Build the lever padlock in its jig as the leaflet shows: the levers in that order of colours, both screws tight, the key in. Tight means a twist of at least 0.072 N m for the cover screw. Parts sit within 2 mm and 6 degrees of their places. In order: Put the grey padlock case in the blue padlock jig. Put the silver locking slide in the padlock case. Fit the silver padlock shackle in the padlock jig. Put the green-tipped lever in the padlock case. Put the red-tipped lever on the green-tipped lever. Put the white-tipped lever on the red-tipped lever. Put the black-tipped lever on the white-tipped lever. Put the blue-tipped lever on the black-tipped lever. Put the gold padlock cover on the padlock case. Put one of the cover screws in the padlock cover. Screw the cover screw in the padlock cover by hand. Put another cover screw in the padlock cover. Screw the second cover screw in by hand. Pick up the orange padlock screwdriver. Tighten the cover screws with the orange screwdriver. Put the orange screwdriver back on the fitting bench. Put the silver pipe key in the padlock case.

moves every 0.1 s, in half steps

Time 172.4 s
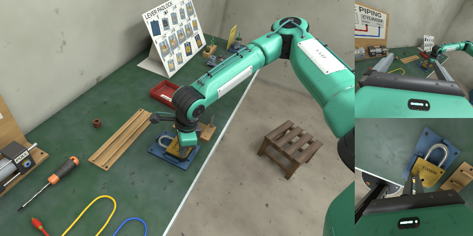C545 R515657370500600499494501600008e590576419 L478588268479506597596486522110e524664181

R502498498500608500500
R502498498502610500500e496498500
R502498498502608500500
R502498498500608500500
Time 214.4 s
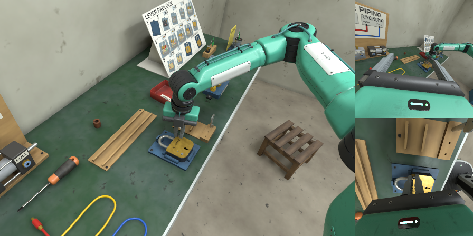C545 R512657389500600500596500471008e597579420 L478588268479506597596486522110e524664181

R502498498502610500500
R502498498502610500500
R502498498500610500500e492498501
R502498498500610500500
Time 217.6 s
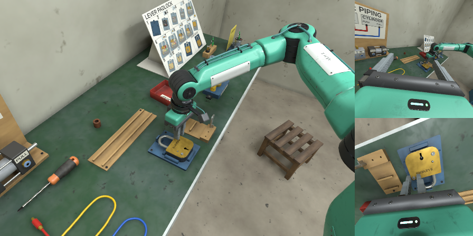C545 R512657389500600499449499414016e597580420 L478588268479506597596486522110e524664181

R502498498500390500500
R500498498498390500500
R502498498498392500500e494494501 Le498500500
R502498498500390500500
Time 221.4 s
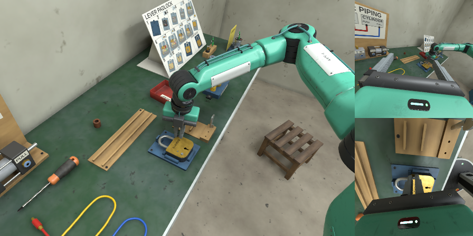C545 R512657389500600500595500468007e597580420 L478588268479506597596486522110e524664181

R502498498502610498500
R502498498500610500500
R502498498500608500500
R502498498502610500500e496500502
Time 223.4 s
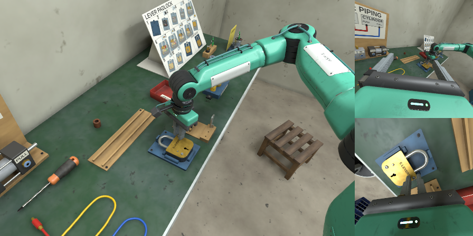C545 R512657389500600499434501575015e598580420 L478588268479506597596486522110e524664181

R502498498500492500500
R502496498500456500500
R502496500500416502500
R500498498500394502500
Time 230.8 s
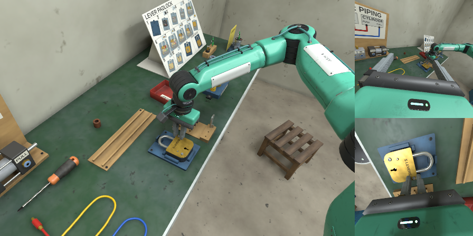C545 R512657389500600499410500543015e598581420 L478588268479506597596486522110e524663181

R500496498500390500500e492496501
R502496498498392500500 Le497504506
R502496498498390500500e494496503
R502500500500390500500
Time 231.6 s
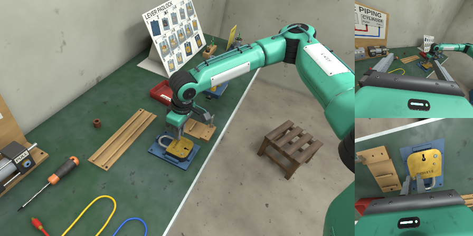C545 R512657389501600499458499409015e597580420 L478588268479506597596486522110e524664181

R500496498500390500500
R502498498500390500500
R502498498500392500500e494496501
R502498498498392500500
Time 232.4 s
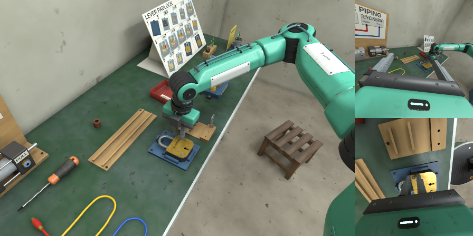C545 R512657389501600500591499459015e597580420 L478588268479506597596486522110e524664181

R500496498498388500500
R502498498500390500500
R502498500500390502500
R502498498500390500500e498496500 Le498500500
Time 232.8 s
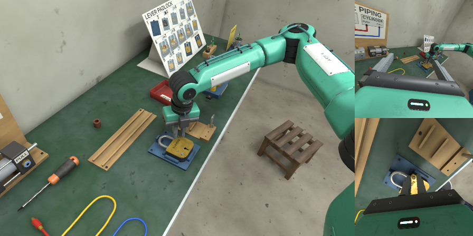C545 R512657389500600500593500537015e597580420 L478588268479506597596486522110e524664181

R502498498498392500500
R500496498498390500500
R502498498500392500500
R502498498500390502500e496496500
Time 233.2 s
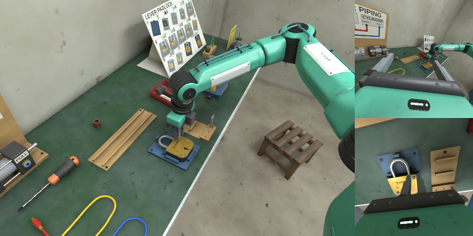C545 R512657389500600500539500592015e597580420 L478588268479506597596486522110e524664181

R502498498498398500500 Le498502504
R502496498500436500500
R500498498500474500500
hold
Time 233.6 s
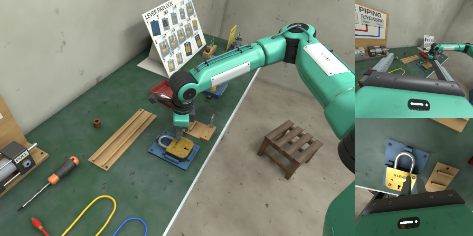C545 R512657389500600500501500600015e597580420 L478588268479506597596486522110e524664181

hold
hold
R502498498500500500485
hold
hold
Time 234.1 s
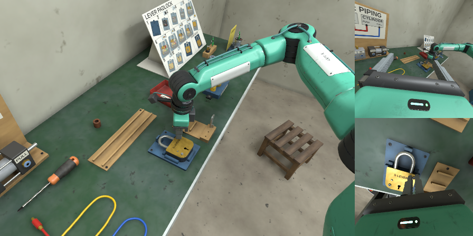C545 R512657389500600499501501600007e597580420 L478588268479506597596486522110e524664181

hold
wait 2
R502498498500544500500e496496502
R502498498502588500500
R502498498502608500500
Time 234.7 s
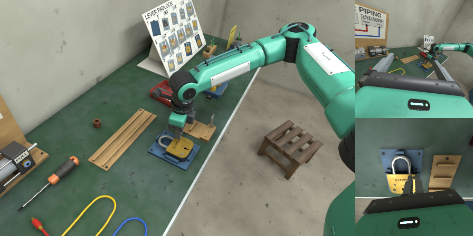C545 R512657389500600500540500592007e597579420 L478588268479506597596486522110e524664181

R502498498502610500500
R502498498502608500500e496496500 Le498500500
R502498498502608500500
R502498498502608500500
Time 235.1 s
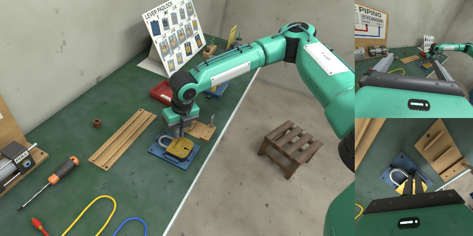C545 R512657389500600500593500536007e597579420 L478588268479506597596486522110e524664181

R502498498502610500500
R502498498500610500500
R502498498500610500500e494496501
R502498498502610500500 Le498502502
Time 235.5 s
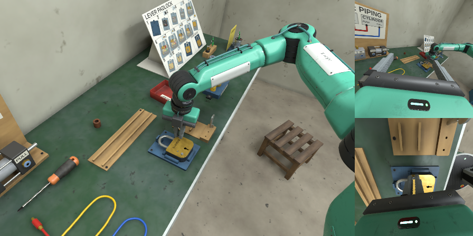C545 R512657389500600499591499459007e597580420 L478587268479506597596486522110e524664181

R502498498502608500500e494498503
R502498498502610500500
R502498498500610500500
R500498498500608500500
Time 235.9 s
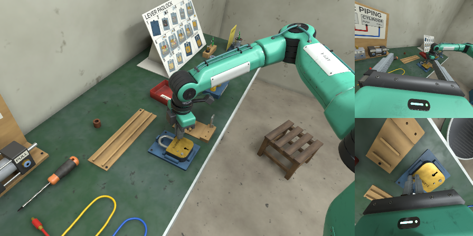C545 R512657389501600499535499406007e597580420 L478588268479506597596486522110e524664181

R500498498502608500500e494498501
R500498498502610500500
R500498498502610500500
R502498498500610500500
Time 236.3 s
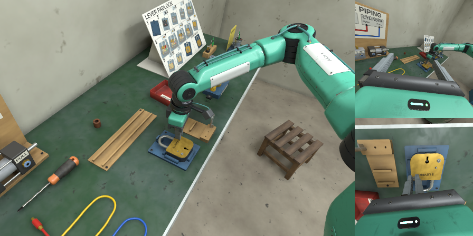C545 R512657389501600499457500410007e597580420 L478588268479506597596486522110e524664181

R502498498502610500500e498498500 Le496500500
R502498498502608500500
R502498498502608500500
R502498498502610500500
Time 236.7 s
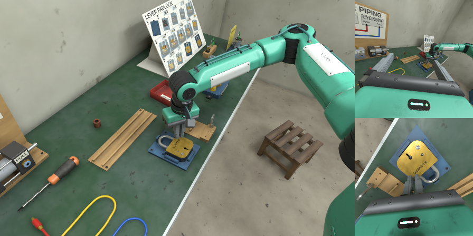C545 R512657389501600499406500466007e597580420 L478588268479506597596486522110e524664181

R502498498502610500500
R502498498502610500500e498496500 Le498500500
R502498498502608500500
R502498498502610500500
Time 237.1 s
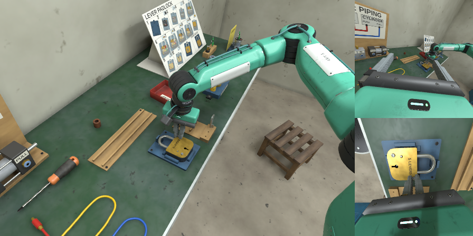C545 R512657389501600499410501543007e597580420 L478588268479506597596486522110e524664181

R502498498502602500510
R502498498500566502508
hold
R502496498500504500500
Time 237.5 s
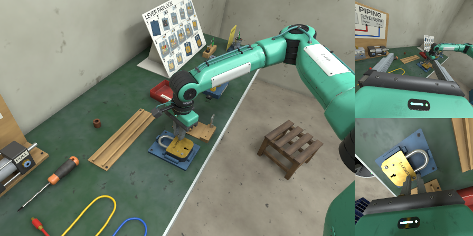C545 R512658389500600499433501575015e598581420 L478588268479506597596486522110e524664181

R500496498500492500500
R500496498500456500500
R502498500500416500500e492494501
R502498498500396500500
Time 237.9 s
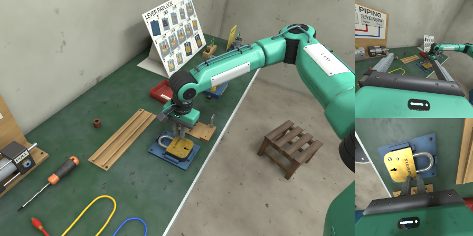C545 R512657389500600499410501543015e598580420 L478588268479506597596486522110e524664181

R500498498500392500500
R502498498498390500500
R502498498498390500500
R502498498498388500500e496496500 Le498500500
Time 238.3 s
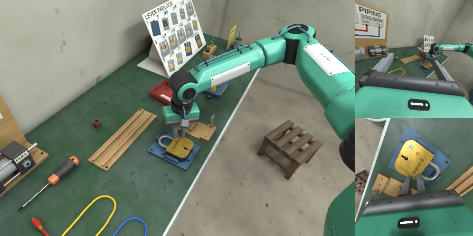C545 R512658389501600499406500466015e598581420 L478588268479506597596486522110e524664181

R502496498500390500500
R502496498500390500500
R502498498500390500500
R502498498498392500500e496496500 Le498500500
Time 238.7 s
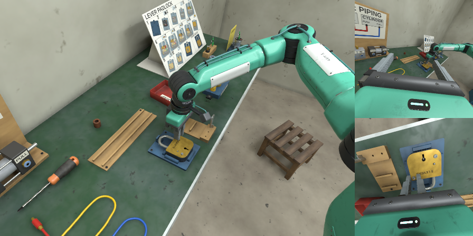C545 R512657389501600499459500409015e597580420 L478588268479506597596486522110e524664181

R502498498498390500500
R500496498498392500500
R502498498500392500500
R502498498500392500500
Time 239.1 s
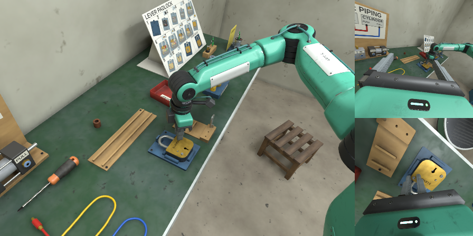C545 R512658389501600500536499407015e597580420 L478588268479506597596486522110e524664181

R502498498500390502500e496494500 Le498500500
R500498498498392500500
R500496500498390500500
R502498500500390500500
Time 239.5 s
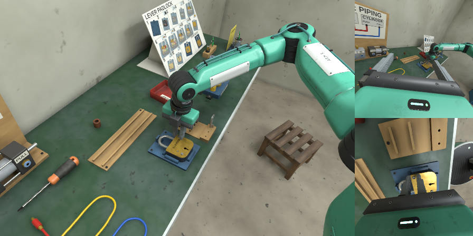C545 R512657389501600499591499459015e597579420 L478588268479506597596486522110e524664181

R502498500500390502500
R502496498500390500500
R502498498498390500500e494494501 Le498500500
R502498496498388500500
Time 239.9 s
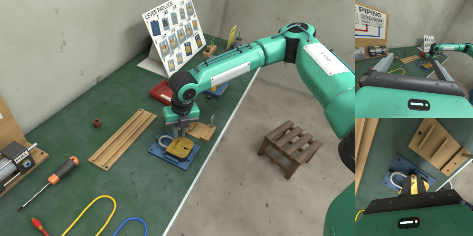C545 R512658389501600500593500537015e597580420 L478588268479506597596486522110e524664181

R500496498500392500500
R502498498500390500500
R502498498498390500500
R502498498498390500500e498498502
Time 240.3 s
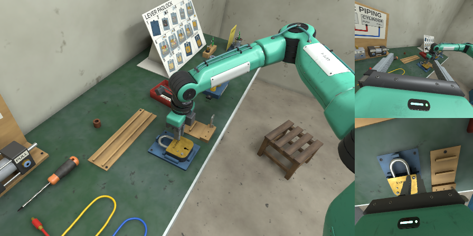C545 R512658389501600500540500592015e597580420 L478588268479506597596486522110e523664181

R500496498498398502500
R500496498500434502500
R502498498500474500500
hold
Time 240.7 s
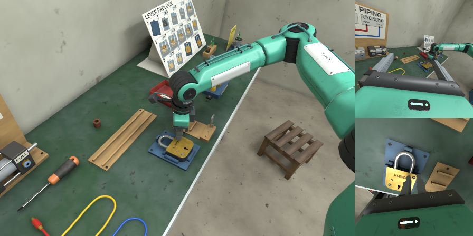C545 R512657389500600499501501600015e597579420 L478588268479506597596486522110e524663181

hold
hold
R502498498500500500485
hold
hold
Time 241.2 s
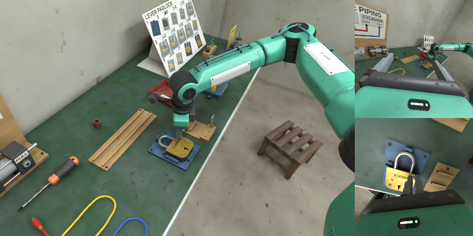C545 R512657389500600499501501600007e597579420 L478588268479506597596486522110e524663181

hold
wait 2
R502498498502544500500
R502498498502588500500
R502498498502608500500e496496500 Le498500500
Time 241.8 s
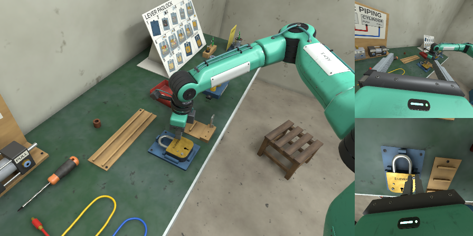C545 R512657389500600500532500595007e597580420 L478588268479506597596486522110e524663181

R502498498502608500500
R502498498502608500500
R502498498502608500500
R502498498502610500500
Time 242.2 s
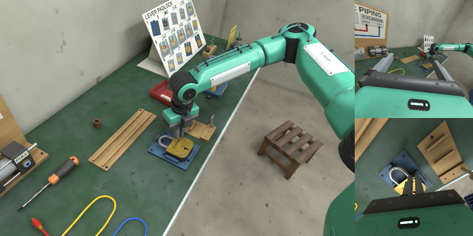C545 R512657389500600500590500545007e597580420 L478588268479506597596486522110e524663181

R502498498502608500500e494496501 Le498500500
R502498498502608500500 Le499504508
R502498498502608500500
R502498498500612500500
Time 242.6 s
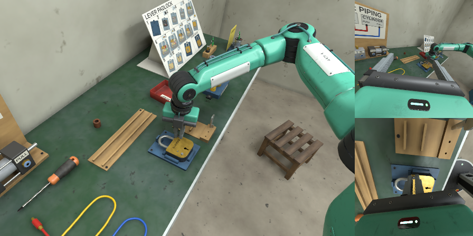C545 R512657389501600500595499468007e597580420 L478588268479506597596486522110e524664181

R502498498500610500500
R502498498502610500500e496498502
R502498498502610500500
R502498498502610500500
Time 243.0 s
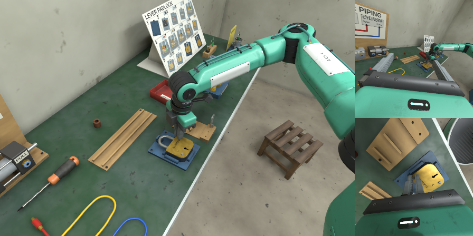C545 R512658389501600500544499410007e597580420 L478588268479506597596486522110e524664181

R502498498500610500500
R502498498500610500500e496498500
R502496498502610500500
R502496498502610500500
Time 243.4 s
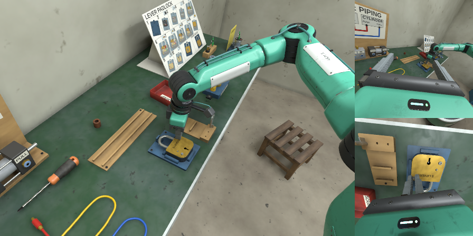C545 R512658389501600499467500406007e597580420 L478587268479506597596486522110e524663181

R502496498502610500500
R502498498500610500500e496498500 Le498500500
R500498498500608500500
R500498498502608500500
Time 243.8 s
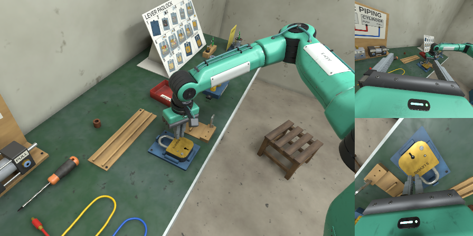C545 R512658389501600499410500457007e597580420 L478588268479506597596486522110e524664181

R502498498502610500500
R502496498502610500500
R502498498502610500500e496496500 Le498500500
R500498498502612500500
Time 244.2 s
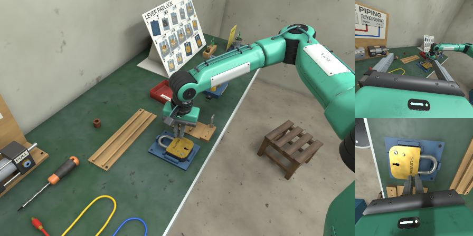C545 R512658389501600499406501534007e597580420 L478588268479506597596486522110e524664181

R500498498502602502500
R500496498500566502500
R500496498500526500500
hold
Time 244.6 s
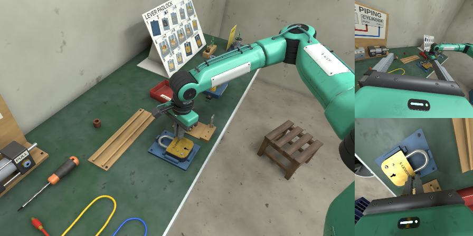C545 R512658389500600499433501574007e598580420 L478588269479506597596486522110e524664181

hold
hold
hold
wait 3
R502496498500500502510
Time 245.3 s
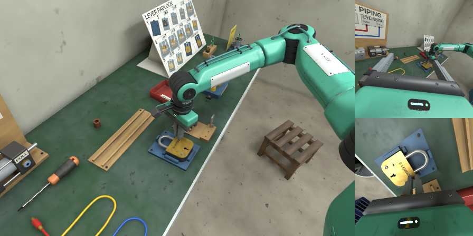C545 R512658389500600499433501574009e597580420 L478588268479506597596486522110e524664181

R502496498500500502509
hold
hold
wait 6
R500480498500498500500
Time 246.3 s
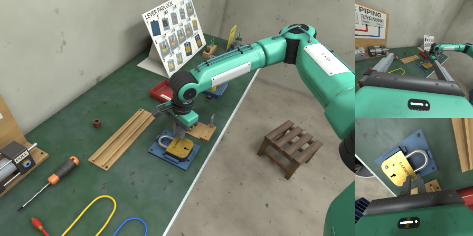C545 R512657389500600499433501574016e598580420 L478588268479506597596486522110e524664181

R491460495500490500500
R471452487498466502500
R448456477494442505500e451486496 Le498500500
R435470472495430507500
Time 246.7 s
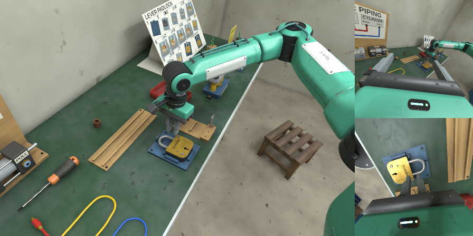C545 R504648386498600496414500552016e594579419 L478588268478506597596486522110e524664181

R431480472495426509505
R433486472495424509500
R435488472497424508506
R433488472497424510500e436496486
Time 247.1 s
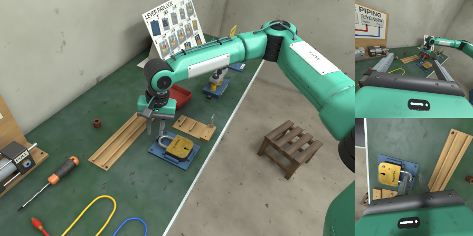C545 R490646380496600492400496500027e581578417 L478588269479506597596486522110e524664181

R431488470497424512506e436496484
R431490472497424514500e438496482
R435494472497424514506
R433494472499424514500
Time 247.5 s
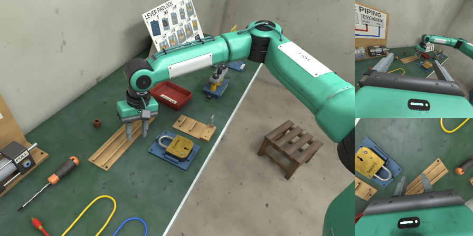C545 R476645374492599486416486447039e569577414 L478588268478506597596486522110e523664181

R433494472501424516506
R433496472502424518500
R433498472500426518506e443508473
R433500472502426518500e439506469
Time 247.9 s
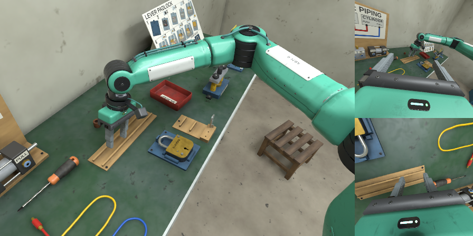C545 R461644369489598481457478412051e557579409 L478588268478506597596486522110e523664181

R433500472504426520500
R433502470504424522500
R433502472504426522500
R431504472504426524500
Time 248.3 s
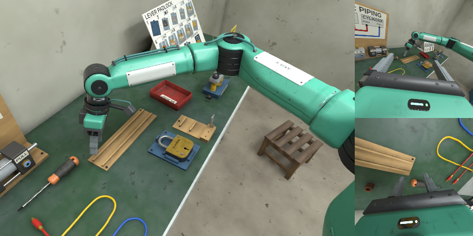C545 R447645363486596476512478403051e546582402 L478588268478506597596486522110e523664181

R433506472504428524500e442516457
R433508472506426524500
R433506472506428526500
R435510474506428526500
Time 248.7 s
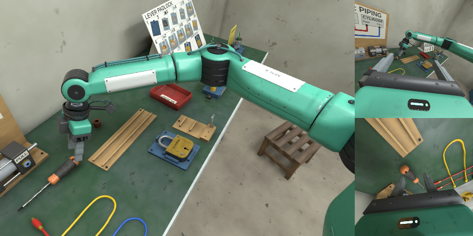C545 R432647357483594471562488423051e535586393 L478588268478506597596486522110e524664181

R437514476506434526500
R456524480506452520500
R475528488505470514500
R491524495503486508500
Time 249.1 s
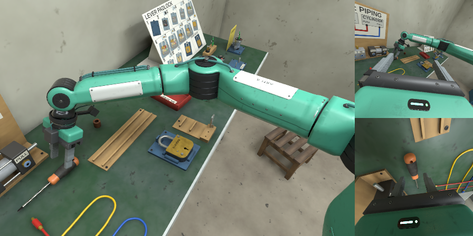C545 R424653354481593469584499446051e527591385 L478588268479506597596486522110e524664181

R498514498e493504491
R502506500
R502500500
hold
hold
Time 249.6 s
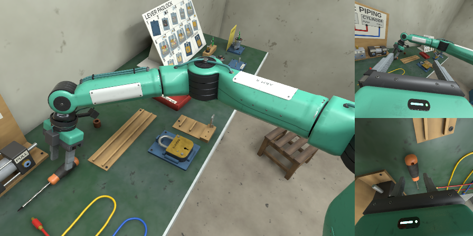C545 R424654354480593469584500446051e527592384 L478588268479506597596486522110e524664181

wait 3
R502510498
R504522496
R504528496
R502528498
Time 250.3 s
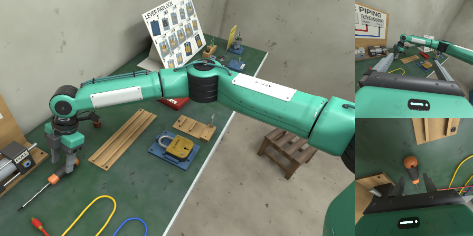C545 R424658353480593469584500446051e527594383 L478588268479506597596486522110e524664181

R502526500
R502522500
R504516500
R504510500
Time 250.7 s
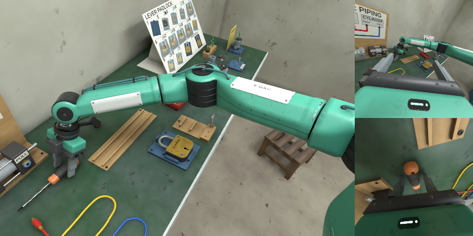C545 R424664353480593469584500446051e526597382 L478588268479506597596486522110e524664181

R502504500
hold
hold
R502496500500500500460
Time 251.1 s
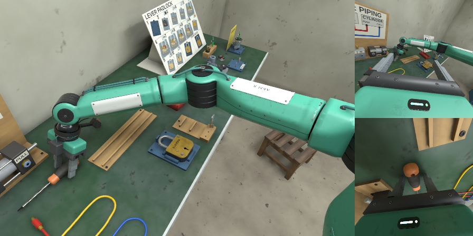C545 R424664353480593469584500446051e526597382 L478588268479506597596486522110e524664181

R502496500500500500460
R502496498500500500461
hold
hold
